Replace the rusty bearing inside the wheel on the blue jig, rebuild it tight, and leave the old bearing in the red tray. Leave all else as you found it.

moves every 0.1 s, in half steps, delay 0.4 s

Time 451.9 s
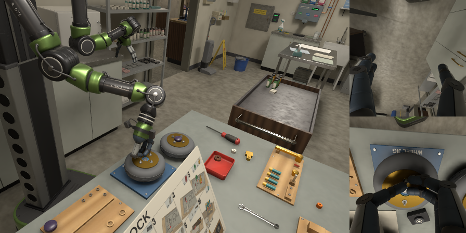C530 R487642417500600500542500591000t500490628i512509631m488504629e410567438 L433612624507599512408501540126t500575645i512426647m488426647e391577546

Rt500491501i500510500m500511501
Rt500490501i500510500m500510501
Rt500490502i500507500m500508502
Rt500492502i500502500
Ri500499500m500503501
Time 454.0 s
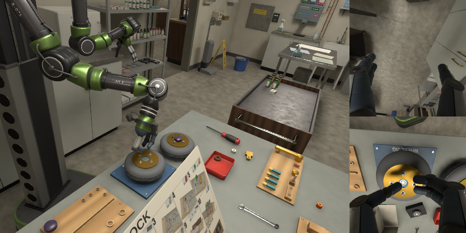C530 R488635418500600500542500591020t500481630i512518631m488518631e410567439 L433612624507599512408501540126t500575645i512426647m488426647e391577546

R427488401500486500500
R417494385498486499500
R411500377498486499500
R413508379498486499500
R424540396500484500500
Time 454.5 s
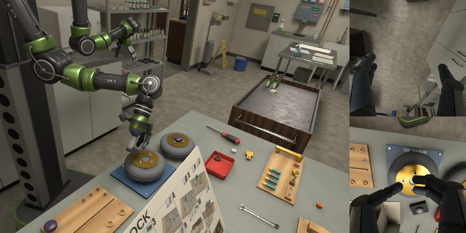C530 R482631410500600501537499593017t500482629i512517630m488516630e404569437 L433612624507599512408501540126t500575645i512426647m488426647e391577546

R442572420500484500500
R465592453498484499500
R481590479498486499500
R493572496498488499500
R497552501498492499500
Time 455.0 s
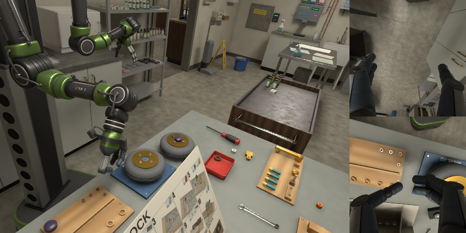C530 R465634385500600501526499596017t500482629i512517631m488517630e390574433 L433612623507599512408501540126t500575645i512426647m488426647e391577546

R499528502
hold
R498502499
hold
hold
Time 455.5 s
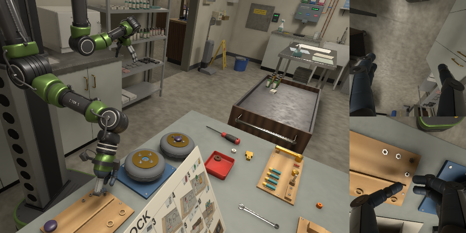C530 R462650381500600500517500598017t500482629i512517631m488517630e388575432 L433612624507599512408501540126t500575645i512426647m488426647e391577546

hold
R498506499
R498516499
R496524499
R496530501
R497526501
R498520499
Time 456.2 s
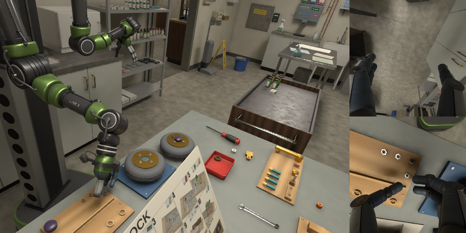C530 R462652381500600500517500599017t500482629i512517631m488517630e388575432 L433612624507599512408501540126t500575645i512426647m488426647e391577546

R498512499
R498508499
hold
hold
hold
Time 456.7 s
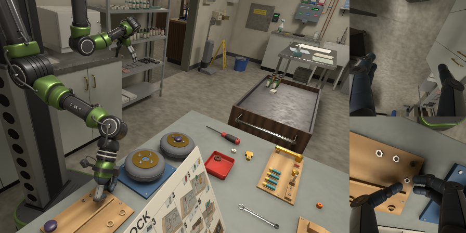C530 R462657381500600500517500599017t500482629i512517631m488517630e390574431 L433612623507599512408501540126t500575645i512426647m488426647e391577546

Rt500505500i500495500m500495500
hold
Ri500495500m500495500
Rt500504500i500495500m500495500
Rt500504501i500495500m500495500
Rt500504501i500495500m500495500
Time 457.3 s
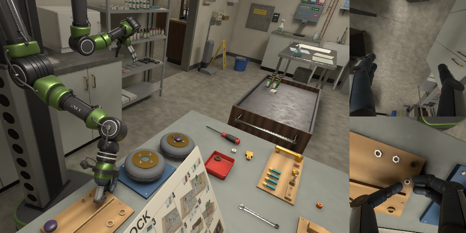C530 R462658381500600500517500599016t500483629i512516631m488516630e390574431 L433612624507599512408501540126t500575645i512426647m488426647e391577546

Rt500504501i500495500m500495500
Rt500500499i500499499m500500499
Rt500502498i500497498m500500499
Ri500497497m500500499
R498498499t500503499m500499500
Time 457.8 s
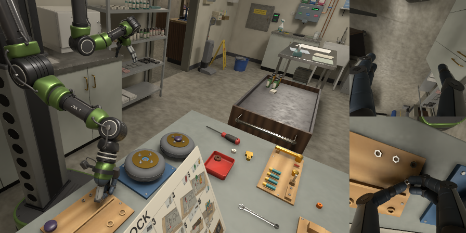C530 R462658381500600500517500599002t500490629i512509631m488508631e390574431 L433612624507599512408501540126t500575645i512426647m488426647e391577546

R498494499i500496498
R498490499
R498484499
R498478499
R500470500
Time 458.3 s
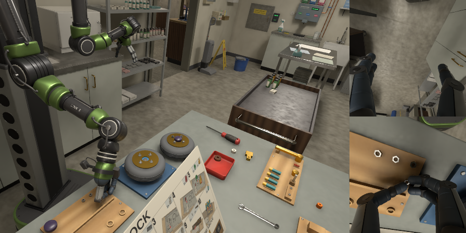C530 R462658381500600500517500599000t500491628i512509631m488507630e390574431 L433612624507599512408501540126t500575645i512426647m488426647e391577546

R498462499
R498454499
R498458499
hold
hold
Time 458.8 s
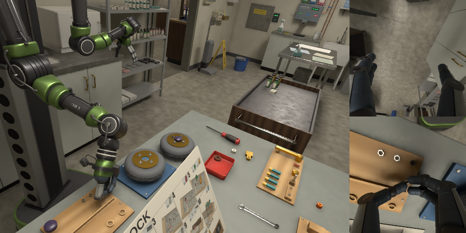C530 R462655381500600500517500599000t500491629i512509631m488506630e389574432 L433612624507599512408501540126t500575645i512426647m488426647e391577546

R497498501
hold
hold
R498480499500486500500
R499460502500472500500
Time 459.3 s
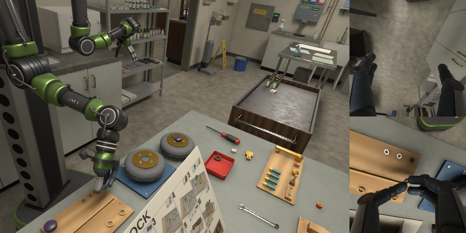C530 R462648381500600500517500599000t500491629i512509631m488506630e387575432 L433612624507599512408501540126t500575645i512426647m488426647e391577546

R513432513500452500500
R529422528500438500500
R558434554500430500500
R582460579500426500500
R602484596500426500500
R606496601500424500500
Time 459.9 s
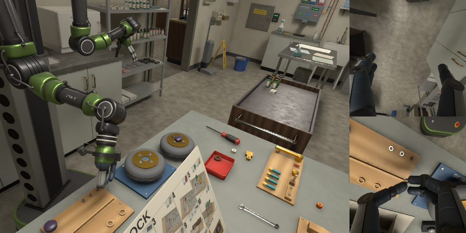C530 R463641382500600500499500600000t500491629i512509631m488506630e384575434 L433612623507599512408501540126t500575645i512426647m488426647e391577546

R600500593503424499500
R585500582503424499500
R564500563503426499500
R546500546501428498500
R530500531501438498500
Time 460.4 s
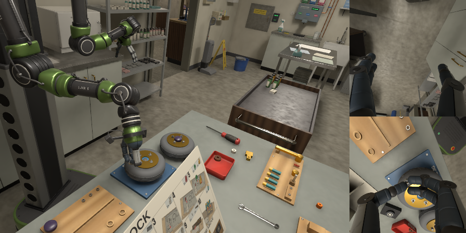C530 R482634400499600500447500585000t500491629i512509631m488506630e388575436 L433612624506599512408501540126t500575645i512426647m488426647e391577547

R521500519501452498500
R511498510501470498500
hold
hold
hold
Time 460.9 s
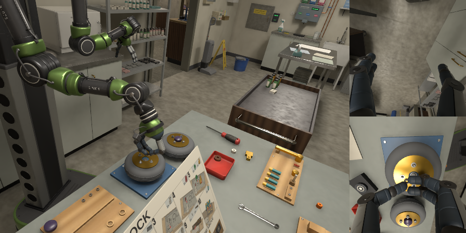C530 R494634412499600500412499547000t500491629i512509631m488506630e394573436 L433612624507599512408501540126t500575645i512426647m488426647e391577546

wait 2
R500508494
R503516490
R506520489
R505520491
R502516494
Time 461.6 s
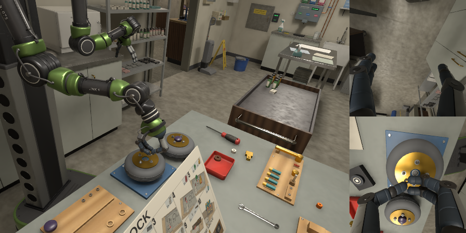C530 R495634413500600500408500538000t500491629i512509631m488506630e395573436 L433612624507599512408501540126t500575645i512426647m488426647e391577546

R499512497
R498508499
R498506499501502498500
hold
R498502499
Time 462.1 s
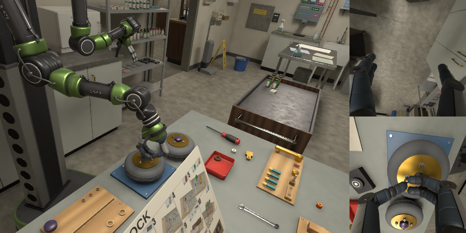C530 R497638411500600500408500538000t500491629i512509631m488506630e396572435 L433612624507599512408501540126t500575645i512426647m488426647e391577546

R498502499500500500500
R497500501
R497500501
R496500499
R496502499
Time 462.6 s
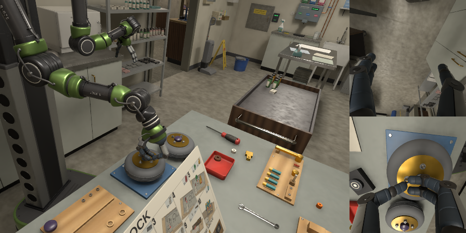C530 R497640411500600500408500539000t500491629i512509631m488506630e396572435 L433612624507599512408501540126t500575645i512426647m488426647e391577546

R498504499
hold
hold
hold
R499504497502538501500t500503498i500495498m500498499
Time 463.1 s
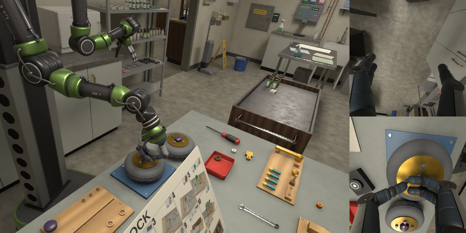C530 R497640411500600500408500539000t500491629i512509631m488506630e396572435 L433612624507599512408501540126t500575645i512426647m488426647e391577546

R501504498502578501500t500505497i500494497m500497498
R503504497500614500500
R504502495499632502500
R502502492498642499500i500493496m500499500
R502502492498646499500
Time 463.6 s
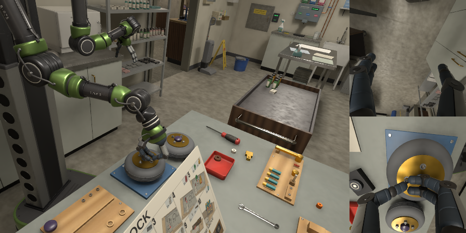C530 R497640411500600500410500543000t500491629i512509631m488506630e397572435 L433612624507599512408501540126t500575645i512426647m488426647e391577546

R501502490498646499500
R499502491499646497500
R495502490499646496500
R492502491502646494500
R490502491504646495500
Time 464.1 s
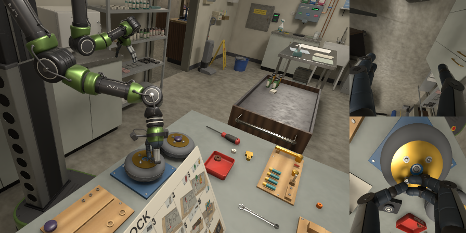C530 R498640410501600501480499598000t500491628i512509631m488503628e410567436 L433612624507599512408501540126t500575645i512426647m488426647e391577546

R490502493506646494500
R489502494506646494500
R487502496508646494500
R486502498509646497500
R486502498513646500500
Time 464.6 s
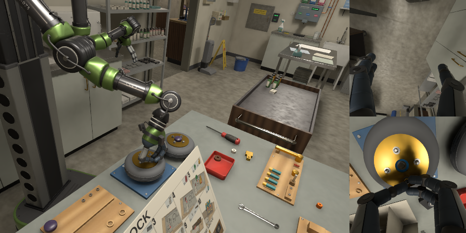C530 R498640408506600499576496565000t500492628i512510631m488503628e428554432 L433612624507599512408501540126t500575645i512426647m488426647e391577546

R487502500512646502500t500503499i500492495
R489502501511646504500
R490502505511646504500
R492502506511646506500
R494502506509646505500
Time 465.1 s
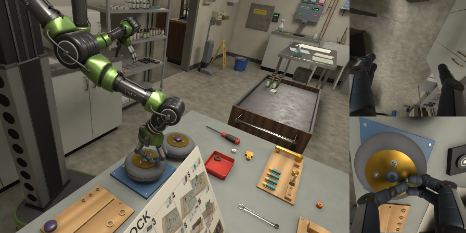C530 R497640408508600497593491465000t500492628i512510631m488503628e432549424 L433612624507599512408501540126t500575645i512426647m488426647e391577546

R494502506507646504500
R496502507505646504500
R495502509504646501500
R498502508503646499500
R499502508503646499500
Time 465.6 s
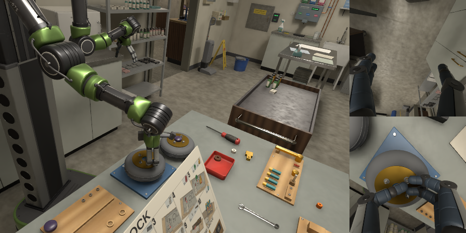C530 R495640408502600498514497401000t500491628i512509631m488503628e419559421 L433612624507599512408501540126t500575645i512426647m488426647e391577546

R503502505501640498500
R503502503501632496500
R505500504499614496500
R504500501499576496500
hold
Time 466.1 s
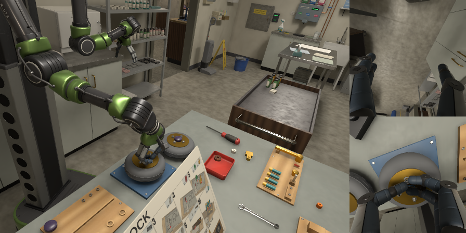C530 R495640410498600499420498440000t500491628i512509631m488503628e402570429 L433612624507599512408501540126t500575645i512426647m488426647e391577546

hold
hold
hold
R496500499500496500500t500502500i500494497
R496500499500488500500t500501500i500499499
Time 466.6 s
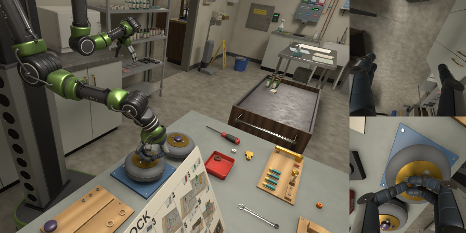C530 R496640411500600501400500508000t500491628i512509631m488503628e396572434 L433612624507599512408501540126t500575645i512426647m488426647e391577546

R494498498500456500500t500499500i500501500m500501500
R492498498500420500500t500497500i500503500m500503500
R492496498500390500500t500495500i500504500m500504500
R495494496500370500500t500494500i500506500m500508500
R496494494501358498500t500492501i500506500m500510502
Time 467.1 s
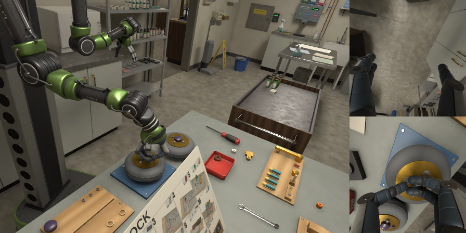C530 R496640411500600500400500504000t500491628i512510631m488503628e396572434 L433612624507599512408501540126t500575645i512426647m488426647e391577546

R498494493501354498500t500495501i500504500m500509502
R499496491501352498500m500506502
R501496492499352497500m500504501
R500496494499352497500
R500496494497352495500
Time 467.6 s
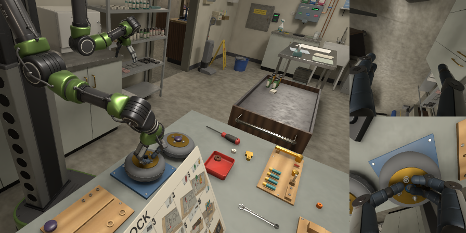C530 R495640410499600499431499427013t500483629i512516631m488512629e402570428 L433612623507599512408501540126t500575645i512426647m488426647e391577546

R501496496495352496500
R501498496493352496500
R503496499490354497500
R503496499492354499500
R504496501491352503500
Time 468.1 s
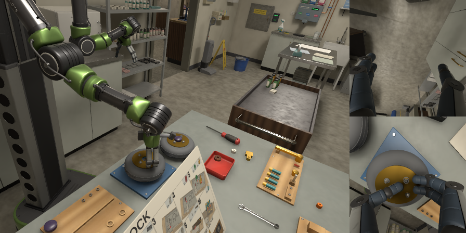C530 R495640408504600498533497406017t500482629i512517631m488517631e420558421 L433612623507599512408501540126t500575645i512426647m488426647e391577546

R506496502490352505500
R505498504492352506500
R503498503494352506500
R503498505493352508500
R500498506495354509500
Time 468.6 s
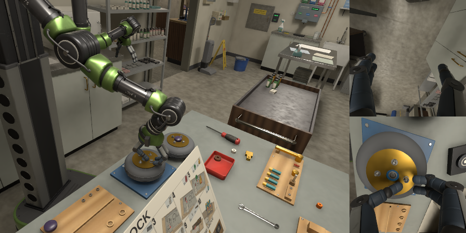C530 R497640408507600499599493486017t500482629i512517631m488517631e432548424 L433612624507599512408501540126t500575645i512426647m488426647e390577546

R498498506496354507500
R496500505496352505500
R494504504497352503500
R494506506497352501500
R494504504498380499500
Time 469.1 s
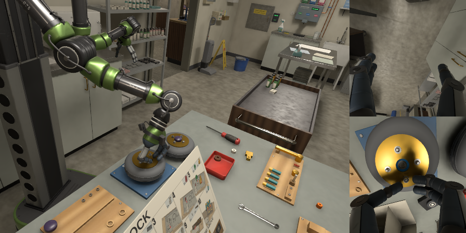C530 R498640409503600501558498581017t500482629i512517631m488517631e427555433 L433612624507599512408501540126t500575645i512426647m488426647e390577546

R495502503499426497500
hold
hold
hold
R498500499500500500500
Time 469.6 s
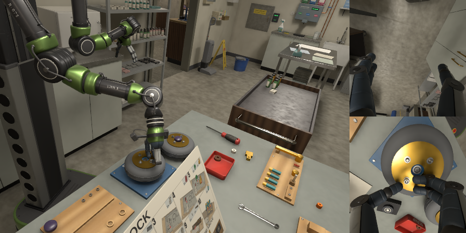C530 R498641410499600500462500592017t500482629i512517631m488517631e408568436 L433612624507599512408501540126t500575645i512426647m488426647e391577546

Rt500504500i500495500m500496500
Rt500505500m500495500
Ri500495500m500495500
R498498499t500505500i500494499m500495500
Rt500505500i500495500m500495500
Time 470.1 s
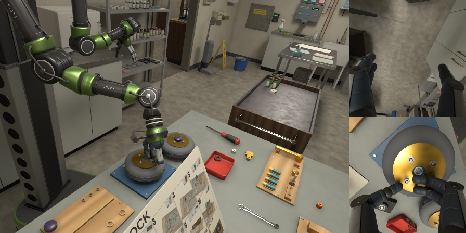C530 R498641410500600500455500589017t500482629i512517631m488517631e405569436 L433612624506599512408501540126t500575645i512426647m488426647e391577546

Rt500505500i500495500m500495500
Rt500499500i500499500m500495500
Rt500501500m500499500
Rt500503498i500497498m500499499
Rt500505498
